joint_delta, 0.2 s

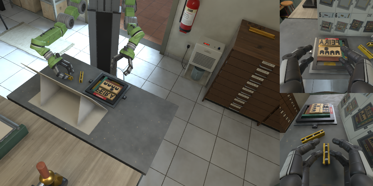R joints 22 -6 69 31 89 -105 42, 608 -187 37, 41 72 -56, 87 -49 -1, 31, tips 18 -24 146, 18 23 146, -18 14 144, -18 -15 144. L joints 5 -24 85 55 53 -83 80, 643 130 138, 70 -40 -60, -50 -87 0, 74, tips 18 45 147, 18 -45 147, -18 -45 146, -18 45 147. Torso joints 672. Base. Camera 1597 84 1007, -66 14 -74, 6 99 14

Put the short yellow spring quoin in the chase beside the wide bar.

R500499497501497505495501t500500500i500500500m500481491r500519491 L500500500500500500500501t500500500i500500500m500500500r500500500 B500500500
